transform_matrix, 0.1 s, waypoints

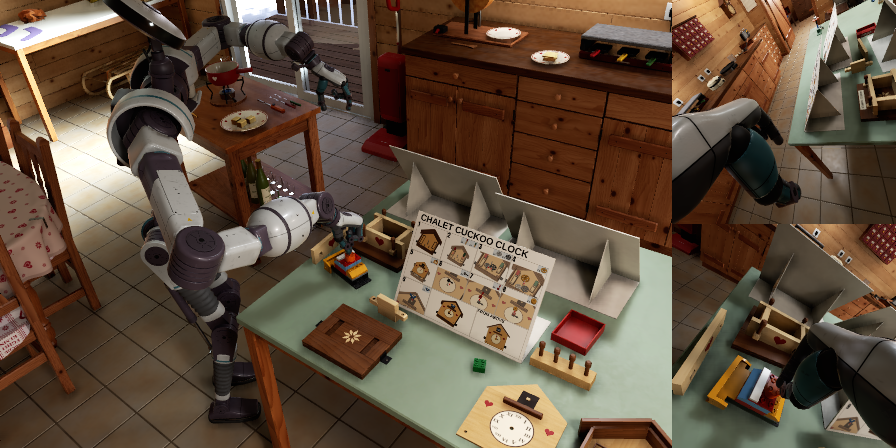R 541 -267 121, 0 -1 -100, 86 51 -1, 0, tips 15 52 151, 26 60 154, 9 56 78. L 579 300 352, 0 -1 -100, -97 26 0, 46, tips 21 -12 153, 21 -104 154, 8 -54 93. Base. Camera 445 -1797 1295, 3 82 -58, 99 -10 -9
right matrix: -0.511 0.860 -0.003 0.541 0.860 0.511 -0.008 -0.267 -0.006 -0.007 -1.000 0.121; gripper: 0.000; thumb: 0.015 0.052 0.151; index: 0.026 0.060 0.154; middle: 0.009 0.056 0.078
left matrix: -0.257 -0.966 0.002 0.579 -0.966 0.257 -0.007 0.300 0.007 -0.003 -1.000 0.352; gripper: 0.046; thumb: 0.021 -0.012 0.153; index: 0.021 -0.104 0.154; middle: 0.008 -0.054 0.093
base: 0.000 0.000 0.000

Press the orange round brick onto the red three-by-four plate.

right matrix: -0.514 0.858 0.001 0.541 0.858 0.514 -0.014 -0.267 -0.012 -0.006 -1.000 0.153; thumb: 0.025 0.084 0.137; index: 0.032 0.029 0.137
left matrix: -0.257 -0.966 0.001 0.578 -0.966 0.257 -0.007 0.301 0.007 -0.003 -1.000 0.351; thumb: 0.021 -0.013 0.153
